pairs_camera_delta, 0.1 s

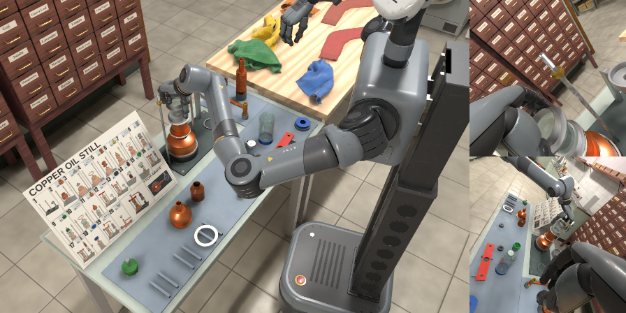R 202 -401 1486, 0 67 74, -87 36 -33, 9, tips 17 34 123, 25 60 124, 6 59 125, -13 40 67. L -196 -166 1425, -10 65 75, 70 58 -41, 81, tips 16 3 124, 28 -95 125, 6 -94 125, -13 -40 65. Base. Camera 1956, 0 -67 -74

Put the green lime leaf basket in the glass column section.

R: position x=+0 y=+0 z=+0 grip=-1 thumb thumb_x=+0 thumb_y=-1 thumb_z=+0 index index_x=+0 index_y=+1 index_z=+0 middle middle_x=+0 middle_y=+0 middle_z=+0 ring ring_x=+0 ring_y=+0 ring_z=-1 | L: position x=+0 y=-4 z=-4 grip=-2 thumb thumb_x=+1 thumb_y=-2 thumb_z=+0 index index_x=+0 index_y=+1 index_z=+0 middle middle_x=+0 middle_y=+0 middle_z=+0 ring ring_x=+0 ring_y=+0 ring_z=+2 | base forward=+0 left=+0 turn_left=+0.0
